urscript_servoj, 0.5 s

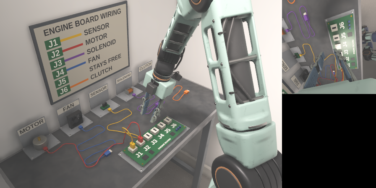R joints 34 24 -12 116 28 35 -144, 399 -289 96, 23 3 -97, -95 23 -22, 40. Torso joints 326. Camera 68 354 694, 41 -71 -57, -87 -49 -1
servoj([0.5967, 0.4251, -0.2103, 2.0321, 0.4921, 0.6065, -2.5219])
rq_move(181)
set_torso([0.326])

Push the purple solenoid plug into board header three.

servoj([0.2350, 0.4612, -0.4711, 2.0779, 0.2506, 0.3069, -2.1929])
